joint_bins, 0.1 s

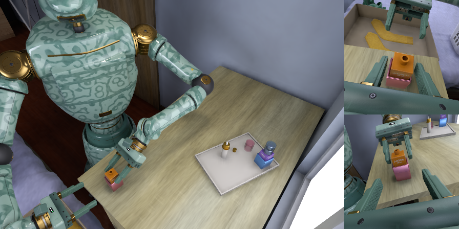R joints 57 31 -40 60 -93 115 -133, 532 -152 830, -30 93 -21, 95 30 0, 76. L joints 78 34 -91 110 -135 28 8, 496 -52 827, 27 -82 -50, -95 -32 0, 52. Torso joints 220. Base. Camera 951 -37 1542, -63 30 -71, 43 90 0

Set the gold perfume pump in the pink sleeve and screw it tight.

128 128 128 128 128 128 128 176 130 128 129 130 130 130 128 120 128 128 128 128
